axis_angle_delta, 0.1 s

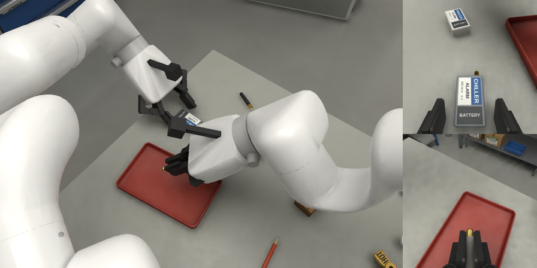R 437 263 934, 4 76 -64, 100 -5 0, 8. L 611 274 869, -48 -59 -65, -78 63 0, 56. Camera 101 216 1559, 54 1 -84, 0 -100 -1

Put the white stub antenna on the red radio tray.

right position: 0.1 0.8 -1.3; rotation: 0.67 -0.70 -0.25 0.2; gripper: 0.0
left position: 0.0 0.0 0.1; rotation: -0.47 0.87 0.13 0.1; gripper: 7.4
